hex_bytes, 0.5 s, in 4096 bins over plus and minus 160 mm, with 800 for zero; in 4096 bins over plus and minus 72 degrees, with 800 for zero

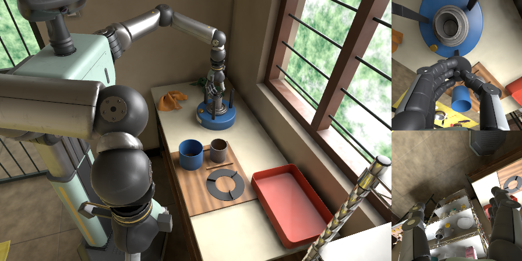R -93 504 209, 0 100 0, 12 0 99, 126, tips 0 -75 145, 23 74 147, 0 74 147, -23 74 147. L 114 836 1209, 0 100 -1, 83 -1 -55, 10, tips 0 14 145, 23 -8 146, 0 -13 147, -23 -9 145. Base. Camera 1089, 0 68 73, 100 -1 0

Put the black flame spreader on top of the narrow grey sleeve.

7FF8057FF800800800000800800800800800800800800800800800800BB56BC9367FC7FF82AFFF800800800800800800800800800800800800800800800
